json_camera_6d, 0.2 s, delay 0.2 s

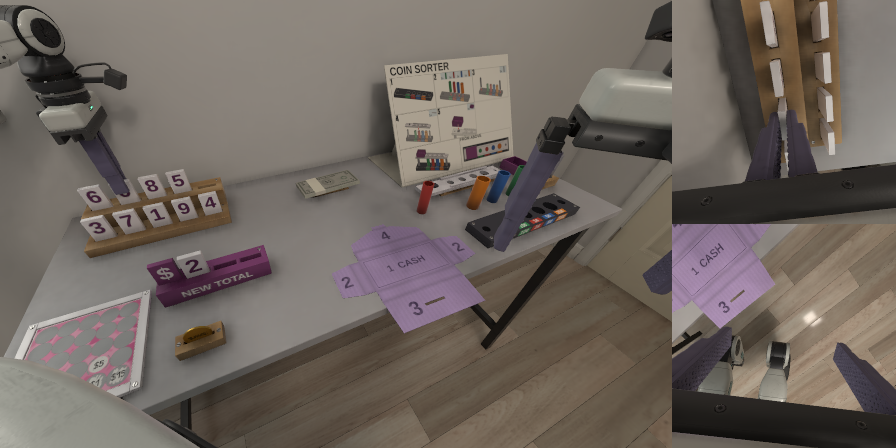R 253 33 280, 0 76 65, 91 27 -31, 128. L -447 -80 551, 0 76 65, 40 60 -69, 8. Base. Camera 394, 0 -76 -65
{"right": {"position": [0.253, 0.033, 0.280], "rotation": [0.411, -0.594, 0.692, 0.912, 0.267, -0.312], "gripper": 0.128}, "left": {"position": [-0.447, -0.080, 0.551], "rotation": [0.914, -0.262, 0.309, 0.405, 0.595, -0.694], "gripper": 0.008}, "base": [0.000, 0.000, 0.000]}

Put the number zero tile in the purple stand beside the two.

{"right": {"position": [0.253, 0.033, 0.280], "rotation": [0.411, -0.594, 0.692, 0.912, 0.267, -0.312], "gripper": 0.128}, "left": {"position": [-0.441, -0.101, 0.529], "rotation": [0.914, -0.262, 0.308, 0.405, 0.596, -0.694], "gripper": 0.000}, "base": [0.000, 0.000, 0.000]}
